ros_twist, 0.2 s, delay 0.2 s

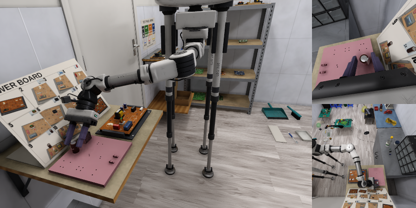R 822 -435 39, 74 -11 -66, -15 -99 0, 41. Base. Camera 1258 -48 437, -87 -16 -47, -15 99 -6

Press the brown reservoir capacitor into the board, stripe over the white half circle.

twist: {linear: {x: 0.000, y: 0.000, z: 0.000}, angular: {x: 0.00, y: 0.00, z: 0.00}}
gripper: {position: 0.014}
cmd_vel: {linear: {x: 0.000, y: 0.000}, angular: {z: 0.00}}
